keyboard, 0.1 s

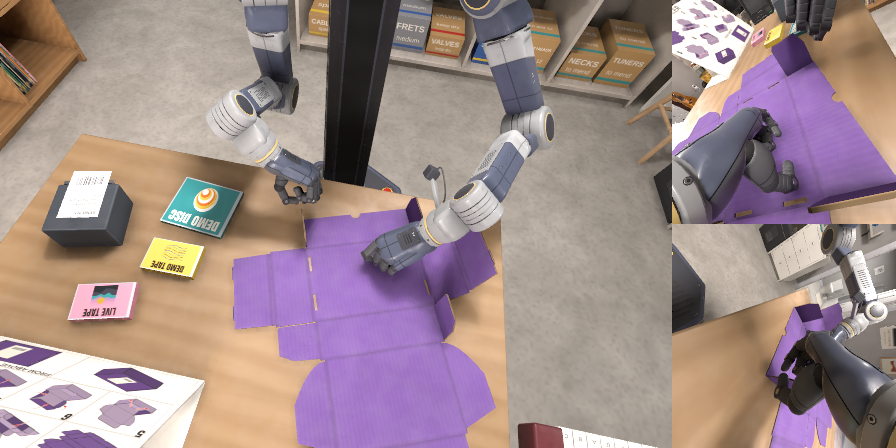R -39 670 435, 5 90 -43, 99 0 13, 0, tips 17 36 106, 19 54 108, 6 43 74, -10 40 66, -22 39 60. L 148 717 342, -3 100 9, 95 0 30, 26, tips 16 -19 106, 16 -75 107, 6 -44 74, -10 -40 66, -21 -39 60. Base. Camera 1475, 5 86 50, 100 -5 0

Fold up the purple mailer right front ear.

R> d1 s3 L> z6
